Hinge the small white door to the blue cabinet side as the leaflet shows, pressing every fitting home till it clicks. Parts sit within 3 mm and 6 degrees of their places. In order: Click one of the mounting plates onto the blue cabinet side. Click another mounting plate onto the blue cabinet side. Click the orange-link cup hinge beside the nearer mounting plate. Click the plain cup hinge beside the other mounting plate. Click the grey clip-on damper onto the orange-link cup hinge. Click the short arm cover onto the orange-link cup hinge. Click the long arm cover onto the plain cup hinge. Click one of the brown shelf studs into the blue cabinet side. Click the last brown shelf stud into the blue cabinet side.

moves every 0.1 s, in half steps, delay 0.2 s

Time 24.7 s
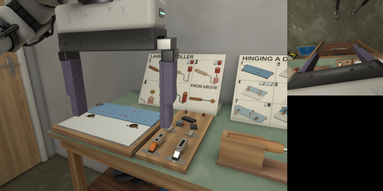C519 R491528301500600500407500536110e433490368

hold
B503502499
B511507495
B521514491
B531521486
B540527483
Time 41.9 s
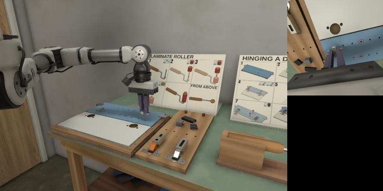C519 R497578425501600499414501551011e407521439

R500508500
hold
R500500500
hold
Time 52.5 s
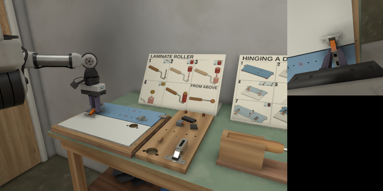C519 R442585450501600500414501551019e357519418

R500512500
R500516500
R498520499
R498524499
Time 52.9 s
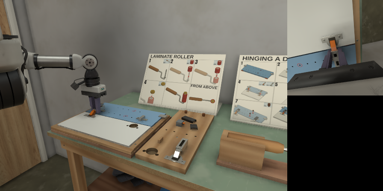C519 R442586450501600500414501551019e357519418

R501502503
R500500500
hold
hold
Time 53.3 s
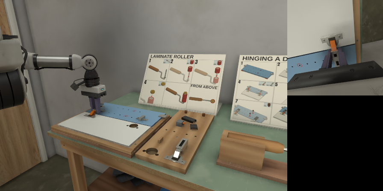C519 R442586450501600501414501551019e357519418

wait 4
R498498499
hold
hold
R500498500497500501500
hold
R500498500499500502521
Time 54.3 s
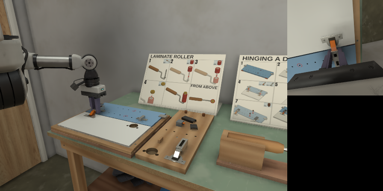C519 R442586450502600501414501551019e357519418

hold
hold
hold
hold
hold
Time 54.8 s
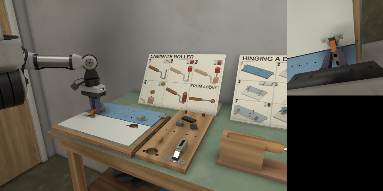C519 R442586450501600500414501551021e357519418

R500492500
R501474498
R511460490
R526452476
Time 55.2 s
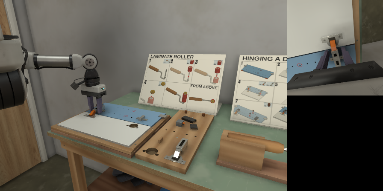C519 R442585450501600500414501551040e357519418

R545460457
R565480439
R576496429
R579500429
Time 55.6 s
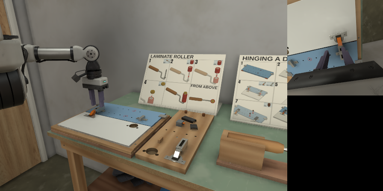C519 R448576445501600500414500551040e360514420

R577502428
R577504428
R577504428
R577504428
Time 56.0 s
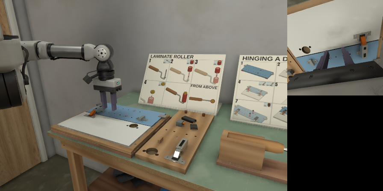C519 R464575429500600500414500551040e373511428

R577504428
R577502428
R577502428
R577504428
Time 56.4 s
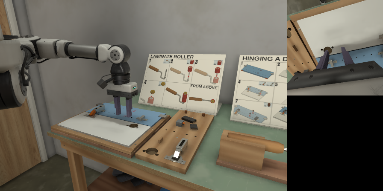C519 R480576413500600500414500551040e393510435

R577504428
R579502429499500497500
R577502428
R577502428
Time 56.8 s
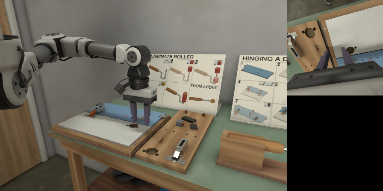C519 R497577397500600500414500551040e416509438

R577506428
R577512428
R565524439
R547542458
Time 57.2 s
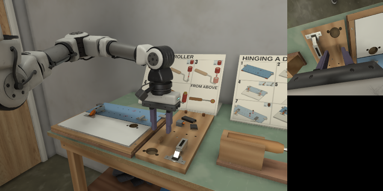C519 R513578381500600500414500551040e440509434

R526548476
R511542490
R501528498
hold
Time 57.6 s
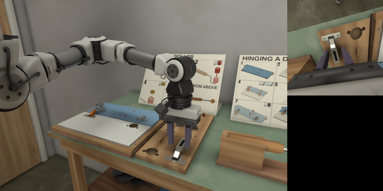C519 R524586371500600500414500551040e455513429

hold
R500500500
hold
R500500500500500500460
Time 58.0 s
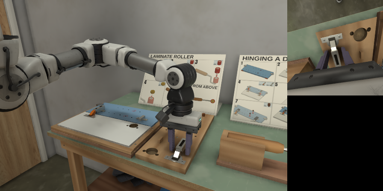C519 R524589371501600500414501551040e456515429

hold
hold
hold
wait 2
R500498500504500498500
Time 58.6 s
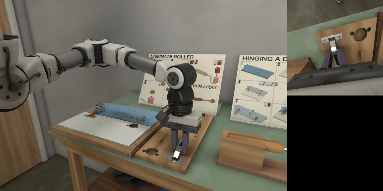C519 R524589371501600500414501551019e456515429

R500492500511500493500
R500486500522500488500
R499480497528500484500
R499476497530500481500
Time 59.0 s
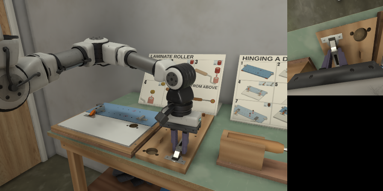C519 R524589371503600503414501551019e456513429

R499472497530500481500
R499470497529500483500
R499468497529500483500
R501464498523500486500e520476479
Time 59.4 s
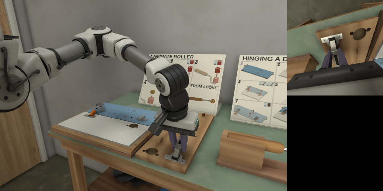C519 R523586370516595525414501551019e461504424

R502464501514500492500e506492494
R491480511503500499500e486518515
R478490531495500504500e459526533
R466496552489500507500
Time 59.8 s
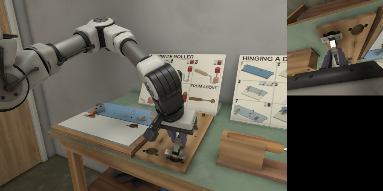C519 R523579370525588540414501551019e465499420

R456496567485500509500
R453494572482500510500
R450494575481500512500
R450496575481500512500
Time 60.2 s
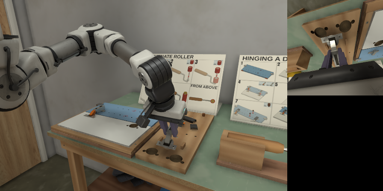C519 R517577380521592534414501551019e450502429

R451494576481500512500
R451494576481500512500
R451494576481500512500
R452496574481500512500e416528507
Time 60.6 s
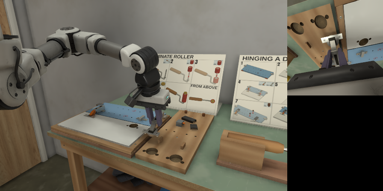C519 R507576396513597521414501551019e426504436

R452500574482498510500e429526501
R456512567485498509500
R465526554488500509500
R479532534491500506500
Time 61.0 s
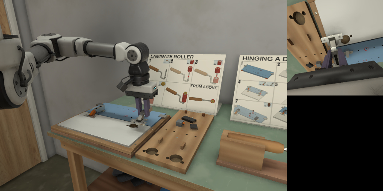C519 R496575412505600506414501551019e408509438

R491528515
R498518503
hold
hold
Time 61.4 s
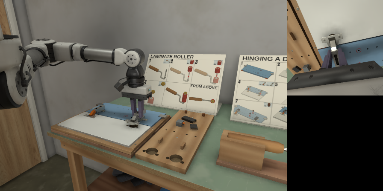C519 R491581421501600500414501551019e402514438

hold
R500500500
R500502500
R500506500
R500508500
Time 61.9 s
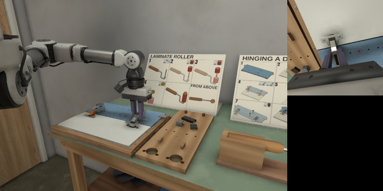C519 R491582420501600500414501551019e403514438

R500510500
R500510500
R500510500
R500512500
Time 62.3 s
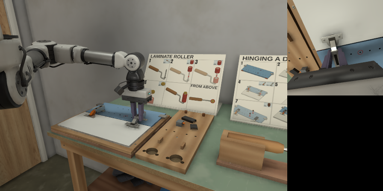C519 R491584420501600500414501551019e403515438

R500512500
R500514500
R500518500
R498522499
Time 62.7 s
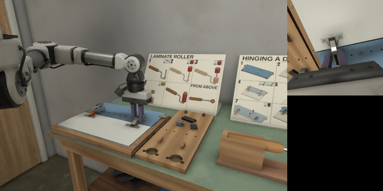C519 R491586420501600500414501551019e403516438

R498526499
R502502501
R500500500
hold
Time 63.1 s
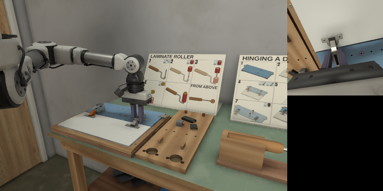C519 R491586420501600501414501551019e403516438

hold
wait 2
R500500500
hold
R500498500
